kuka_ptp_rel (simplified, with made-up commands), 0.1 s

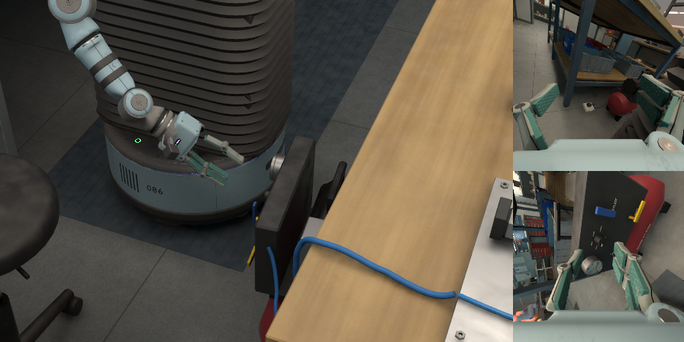R joints -31 42 75 -26 20 -39, 297 -433 479, 82 14 -56, -51 -27 -82, 50. L joints -36 29 76 -16 56 -129, 244 278 550, 86 -51 -7, -46 -82 34, 120. Torso joints 114. Camera 872 -1664 1661, -29 69 -66, 92 38 0

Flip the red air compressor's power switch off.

R: PTP_REL {A1 0.02, A2 0.01, A3 0.10, A4 -0.18, A5 -0.10, A6 0.20}
SET_torso({t1 -9.4})
